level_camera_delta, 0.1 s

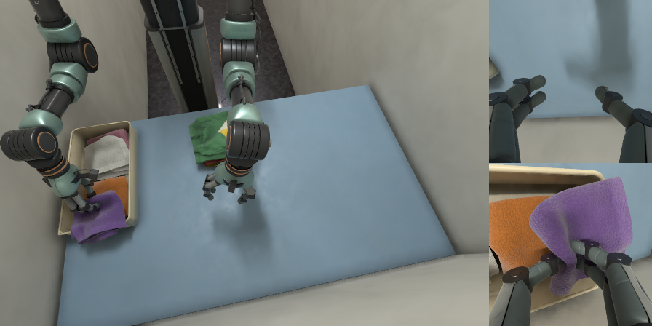R -445 662 160, 8 94 -33, 18 -34 -92, 1, tips 0 -12 144, 12 7 145, -12 6 146. L -48 602 166, -23 95 -19, 96 19 -20, 63, tips 0 41 145, 12 -39 147, -12 -40 147. Base. Camera 760, 0 92 40, 100 0 0

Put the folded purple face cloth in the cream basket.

R498502505501500500499t500525486i500481489m500479490 L500500500500500500501t500500500i500499500m500500500 B500500500
